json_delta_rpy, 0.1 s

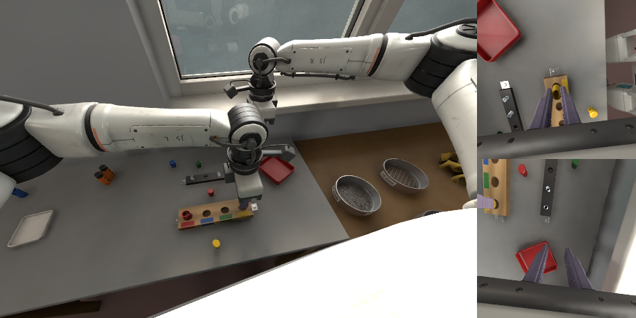R 510 -200 113, 0 0 -100, 99 -12 0, 36. L 338 -97 69, -1 0 -100, -99 12 1, 18. Base. Camera 144 -23 493, 62 -19 -76, -30 -95 0

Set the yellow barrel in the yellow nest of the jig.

{"left": {"position": {"x": -0.3, "y": -0.3, "z": -4.4}, "grip": 0.10}}
